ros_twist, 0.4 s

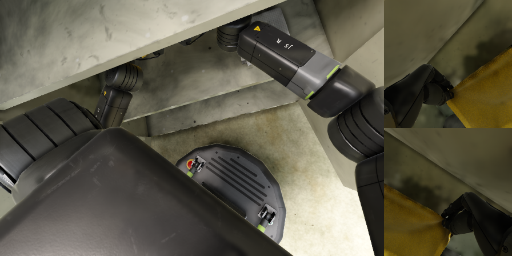R 575 373 595, 37 61 -70, 47 53 71, 0, tips 15 38 125, 24 53 126, 4 53 126, -12 47 122, -28 49 109. L 394 533 595, 37 61 -70, -47 -53 -71, 1, tips 14 -39 125, 20 -55 127, 2 -54 127, -12 -47 122, -28 -49 110. Camera 267 43 1002, -6 30 -95, 53 -80 -29

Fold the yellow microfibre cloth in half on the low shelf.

right_twist: {linear: {x: -0.020, y: -0.021, z: -0.033}, angular: {x: 0.00, y: 0.00, z: 0.00}}
right_gripper: {position: 0.000}
right_thumb: {thumb_x: 0.000, thumb_y: 0.000, thumb_z: 0.000}
right_index: {index_x: 0.000, index_y: 0.000, index_z: 0.000}
right_middle: {middle_x: 0.000, middle_y: 0.000, middle_z: 0.000}
right_ring: {ring_x: 0.000, ring_y: 0.000, ring_z: 0.000}
right_little: {little_x: 0.000, little_y: 0.000, little_z: 0.000}
left_twist: {linear: {x: -0.020, y: -0.024, z: -0.034}, angular: {x: 0.00, y: 0.00, z: 0.00}}
left_gripper: {position: 0.000}
left_thumb: {thumb_x: 0.000, thumb_y: 0.000, thumb_z: 0.000}
left_index: {index_x: 0.000, index_y: 0.000, index_z: 0.000}
left_middle: {middle_x: 0.000, middle_y: 0.000, middle_z: 0.000}
left_ring: {ring_x: 0.000, ring_y: 0.000, ring_z: 0.000}
left_little: {little_x: 0.000, little_y: 0.000, little_z: 0.000}
